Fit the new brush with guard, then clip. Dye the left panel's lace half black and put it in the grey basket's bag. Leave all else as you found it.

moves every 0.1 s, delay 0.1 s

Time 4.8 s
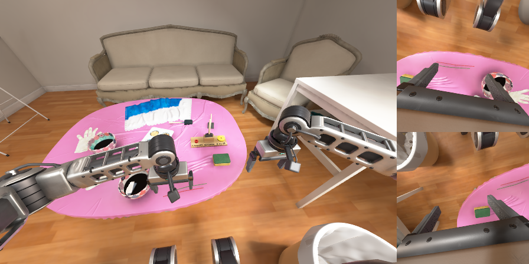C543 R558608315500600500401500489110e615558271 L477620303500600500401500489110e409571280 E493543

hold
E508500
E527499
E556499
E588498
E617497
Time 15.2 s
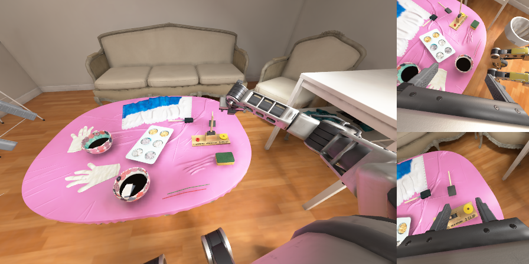C542 R540598399509574566599500486058e584563310 L392556313558577528543500410110e374544234 E480542

R500521500e500521500 L500521500e500521500
R500520500e500521500 L500520500e500521500
R500520500e500521500 L500520500e500521500
R500521500e500521500 L500521500e500521500
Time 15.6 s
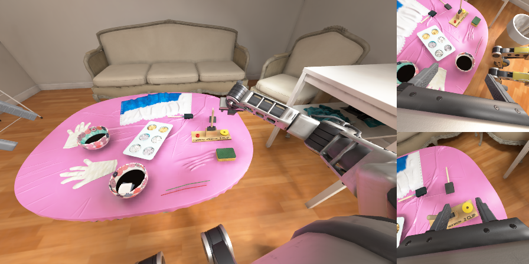C542 R540598399509574566599500486058e584563310 L392556313558577528544500410110e374544234 E480542

R500522500e500521500 L500522500e500521500
R500521500e500521500 L500522500e500521500
R500521500e500521500 L500521500e500521500
R500520500e500521500 L500519500e500521500
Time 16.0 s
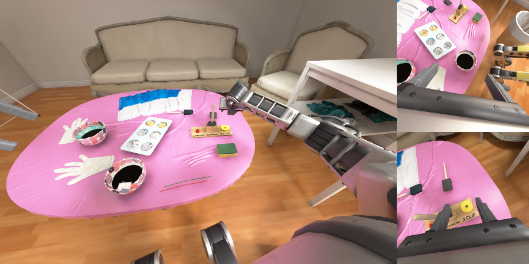C542 R540599399509574566599500486058e584563310 L392556313558577528543500410110e374544234 E480542

R500520500e500521500 L500519500e500521500
R500521500e500521500 L500521500e500521500
R500521500e500521500 L500521500e500521500
R500521500e500521500 L500521500e500521500
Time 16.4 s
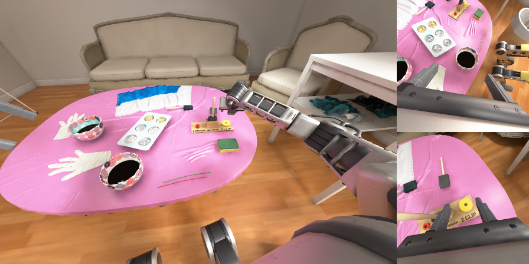C542 R540598399509574566599500486058e584563310 L392556313558577528544500410110e374544234 E480542

R500518500e500520500 L500518500e500520501
R500514500e500518501 L500514500e500518502
R500508500e500512501 L500509500e500512501
hold
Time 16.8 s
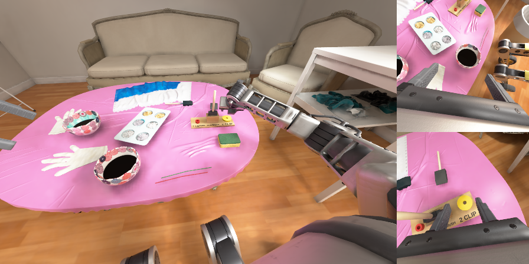C542 R540598399509574566599500486058e584564310 L392555313558577528544500410110e374545234 E480542

R500500500
hold
hold
hold
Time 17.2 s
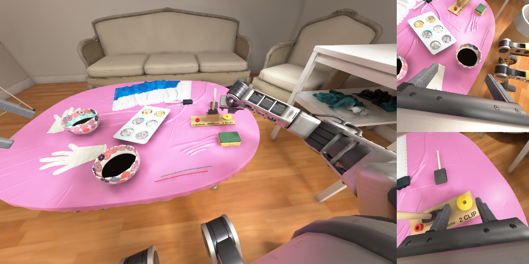C542 R540597399509574566599500486058e584562310 L392554313558577528544500410110e374544234 E480542

R501512505
R501522509
R501525511
R501522510
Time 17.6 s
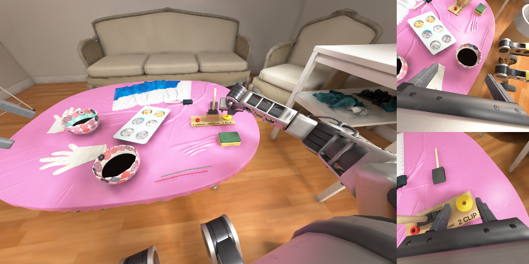C542 R540601401509575566599500486058e582564311 L392554313558577528543500410110e374544234 E480542

R502519509
R501515508
R501512507
R500510505
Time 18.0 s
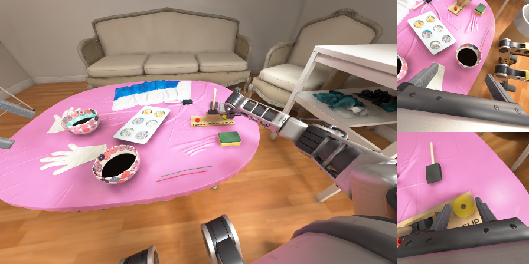C542 R541610405509574566599500486058e579566311 L392554313558577528544500410110e374544234 E480542

R501506503
hold
hold
R500500500500501500489
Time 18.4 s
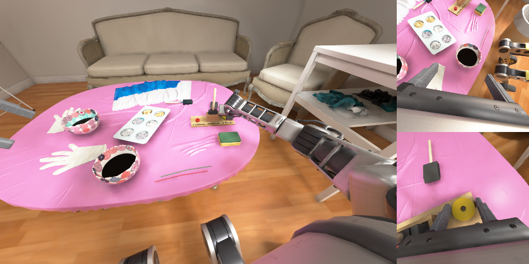C542 R541612407509574566599500486058e577567311 L392554313558577528544500410110e374544234 E480542

hold
R500500500500500500500
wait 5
R500498500
R500483500
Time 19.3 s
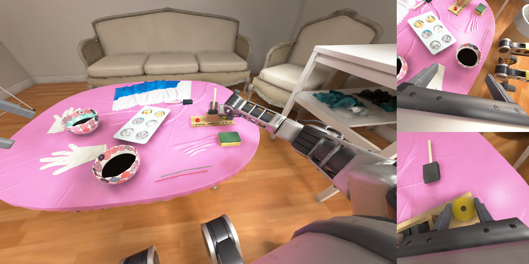C542 R541612407509574566599500486051e577567311 L392554313558577528544500410110e374544234 E480542

R500466500
R499456500
R498454500
R496451499
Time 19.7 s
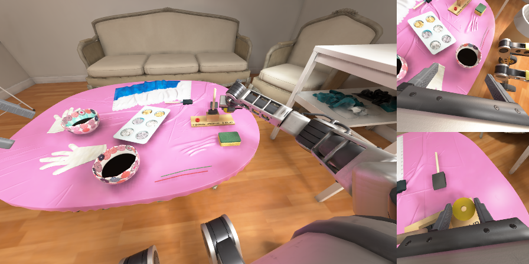C542 R540598406509574566599500486051e579563313 L392554313558577528543500410110e374544234 E480542

R495450498
R493449498
R491450498
R487457496500498500500
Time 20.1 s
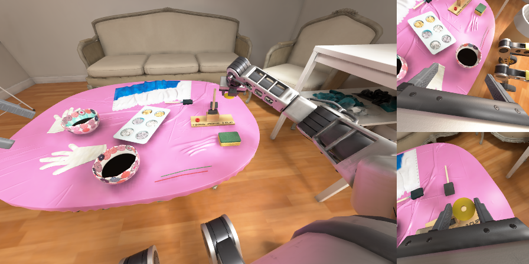C542 R538578406509574566599500486051e579555316 L392554313558577528543500410110e374544234 E480542

R483467495500494500500
R476480493500487500500
R471490491500481500500
R467498490500479500500
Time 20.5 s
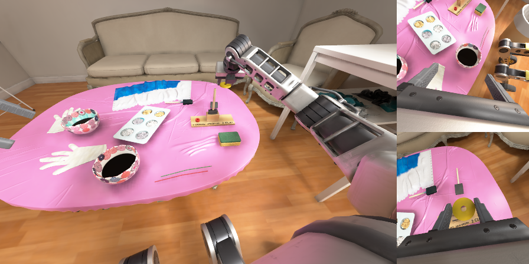C542 R531564404503574567600500496051e576550319 L392554313558577528543500410110e374544234 E480542

R468502490500480500500
R479503493500487500500
hold
hold
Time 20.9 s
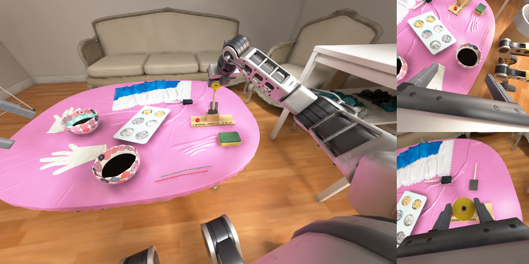C542 R519564400485574565597500523051e576551319 L392554313558577528543500410110e374544234 E480542

hold
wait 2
R500504502501500501500
R499508503503500501500
R499509502
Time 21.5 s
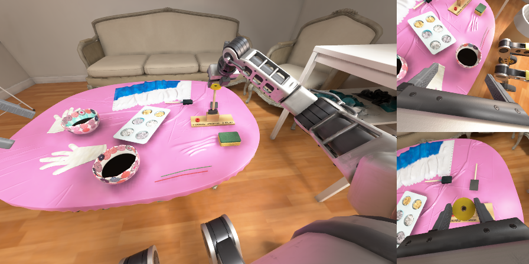C542 R519564400485574566597500523051e576551319 L392554313558577528544500410110e374544234 E480542

R499509501501500501500
R500513500
R500518500
R499524500
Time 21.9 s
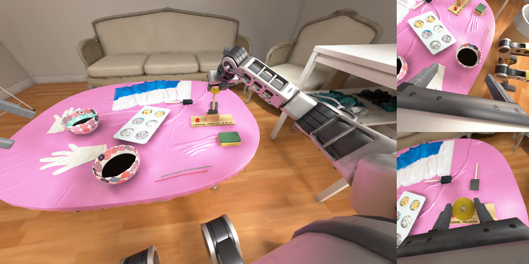C542 R518570401484572567597501523051e577554317 L392554313558577528544500410110e374544234 E480542

R499529501
R500533501
R500533501
R499532501
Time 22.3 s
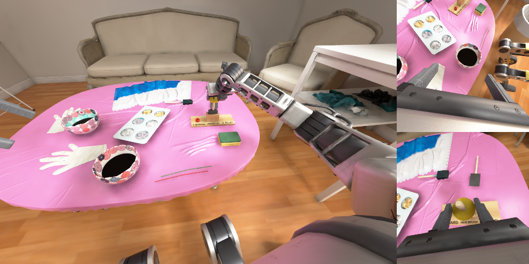C542 R518583401484572567597501523051e578559315 L392554313558577528544500410110e374544234 E480542

R499530500
R500523500
R500516500
R500508500
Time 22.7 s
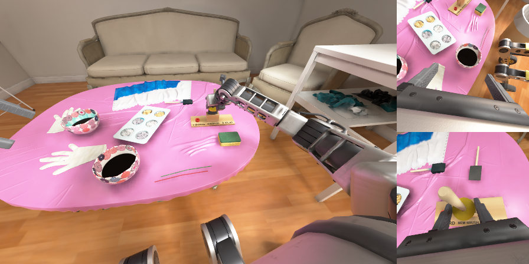C542 R518594401484572567597501523051e577563313 L392554313558577528544500410110e374544234 E480542

hold
hold
R500503500499500500510
R500503500499500500507
hold
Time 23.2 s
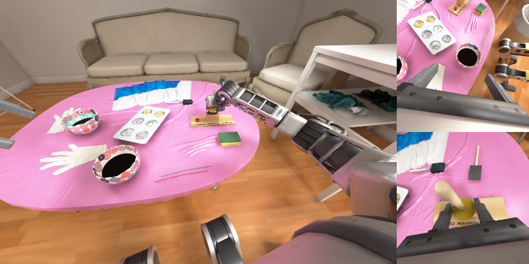C542 R518595401484572568597501522051e577564313 L392554313558577528544500410110e374544234 E480542

hold
hold
hold
R502496492
R505491480
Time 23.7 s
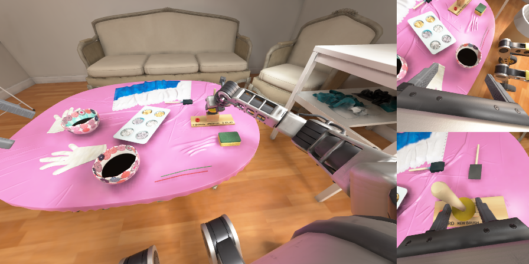C542 R518595401484572567597501523058e577564313 L392554313558577528544500410110e374544234 E480542

R501491471500499499500
R491496469499496499500
R478503475499494499500
R467509486499493500500
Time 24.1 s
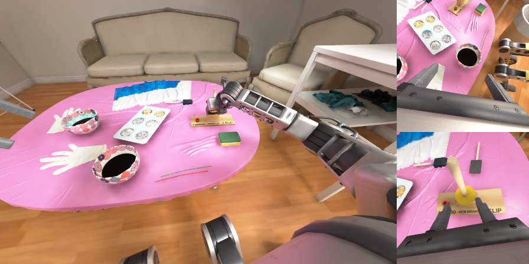C542 R517592390483573567597500525058e583564310 L392554313558577528543500410110e374544234 E480542

R459512497498493500500
R459511508498493499500
R468507510499494499500
R485504505
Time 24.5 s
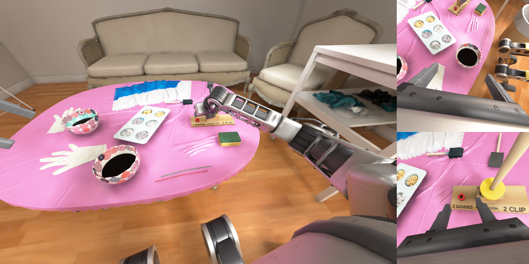C542 R502597389477574563594500535058e573567313 L392554313558577528544500410110e374544234 E480542

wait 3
R500500500
hold
hold
R501510506500500500472
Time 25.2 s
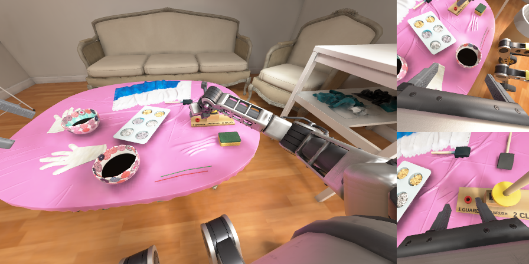C542 R498598390475574562593500537058e570567314 L392554313558577528543500410110e374544234 E480542

R502520512
R502524513
R501520512
R500517510
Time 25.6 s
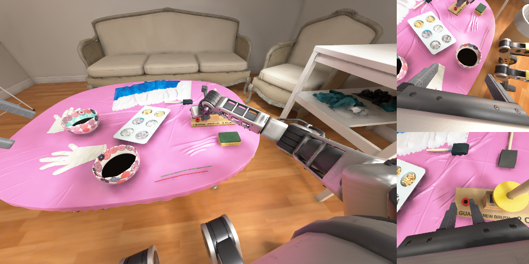C542 R498604394475575562593500537030e568568314 L392554313558577528544500410110e374544234 E480542

R499514509
R498512507
R498509505
R499505503
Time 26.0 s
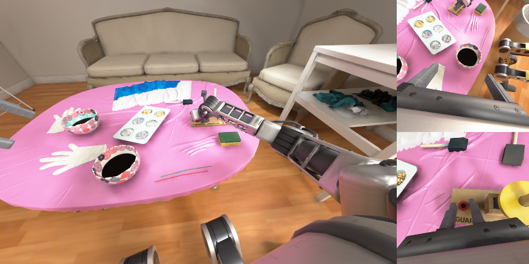C542 R498611398475575562593500537030e564570314 L392554313558577528544500410110e374544234 E480542

hold
hold
R500500500500500500470
hold
